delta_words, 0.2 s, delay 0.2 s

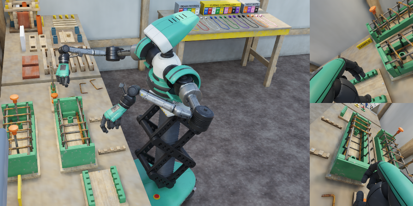R -459 1115 1822, 8 100 -1, 1 -1 -100, 10, tips 17 29 106, 18 64 108, 6 43 74, -10 40 66, -22 39 59. L -132 1010 1289, 0 100 0, 88 0 47, 41, tips 15 -19 125, 24 -74 125, 6 -74 126, -9 -40 65, -21 -39 60. Base. Camera 1284, 4 55 83, 100 -7 0

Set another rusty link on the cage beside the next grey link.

R right 32 down 31 away 86 tipnear 1 cw 17 tipleft 2 close 1t500500500i499500500m500500500r499500500l500500499 L near 1 tipaway 0 close 1t500500500i500500500r500500500l500500499 B500500500
